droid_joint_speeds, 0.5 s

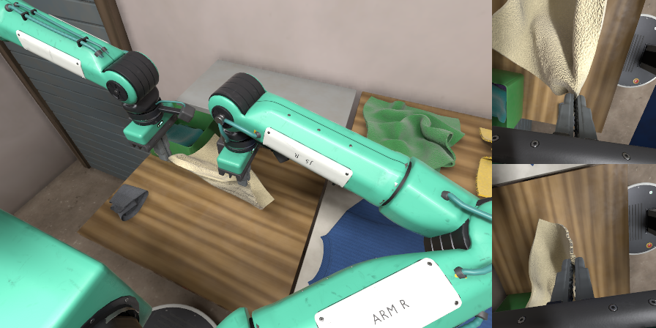R joints 101 48 -83 127 -78 97 -9, 440 -176 352, 6 -1 -100, -100 0 -6, 4. L joints 122 23 -105 119 112 -75 -1, 433 29 350, 6 -1 -100, -100 0 -6, 3. Torso joints 690. Base. Camera 119 -328 808, 60 27 -75, 41 -91 -1

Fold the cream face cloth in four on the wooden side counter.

[-0.14, 0.02, -0.10, 0.06, -0.40, -0.14, 0.00, 1.00, -0.08, -0.04, -0.14, 0.05, -0.38, 0.14, 0.14, 0.99, 0.000, 0.000, 0.000, 0.000]
